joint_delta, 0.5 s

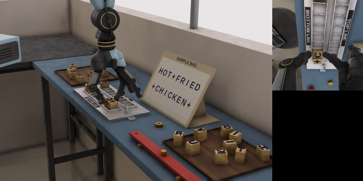R joints 41 36 1 135 -1 7 -6, 406 -290 52, 3 -2 -100, 84 -54 3, 35, tips 0 -31 176, 30 103 173, 0 27 178, -30 103 173. Torso joints 556. Camera -701 -1039 535, 82 47 -33, 50 -87 0

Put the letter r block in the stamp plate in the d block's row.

R545459498484514557501494t500502500i500522484m500498499r500522484
